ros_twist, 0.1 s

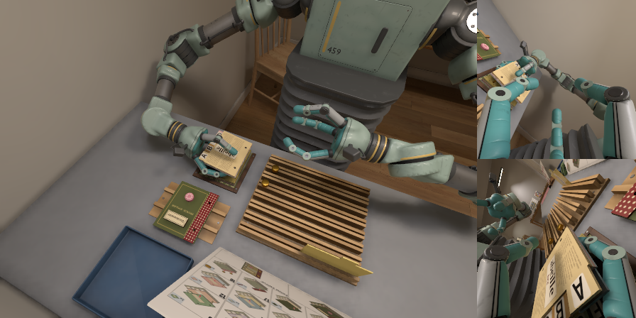R 442 -185 63, -7 98 -21, 0 -21 -98, 65, tips 0 -41 147, 35 21 146, -35 20 146. L 382 -46 216, 7 -100 -2, 0 -2 100, 65, tips 0 41 147, 35 -20 147, -35 -20 147. Base. Camera 770 4 588, -53 -26 -81, -47 88 2

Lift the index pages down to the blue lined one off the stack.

right_twist: {linear: {x: -0.001, y: 0.001, z: 0.017}, angular: {x: 0.10, y: -0.03, z: 0.00}}
right_gripper: {position: 0.064}
right_thumb: {thumb_x: 0.000, thumb_y: 0.000, thumb_z: 0.000}
right_index: {index_x: 0.000, index_y: 0.000, index_z: 0.000}
right_middle: {middle_x: 0.000, middle_y: 0.000, middle_z: 0.000}
left_twist: {linear: {x: 0.000, y: 0.000, z: 0.000}, angular: {x: 0.00, y: 0.00, z: 0.00}}
left_gripper: {position: 0.065}
left_thumb: {thumb_x: 0.000, thumb_y: 0.000, thumb_z: 0.000}
left_index: {index_x: 0.000, index_y: 0.000, index_z: 0.000}
left_middle: {middle_x: 0.000, middle_y: 0.000, middle_z: 0.000}
cmd_vel: {linear: {x: 0.000, y: 0.000}, angular: {z: 0.00}}
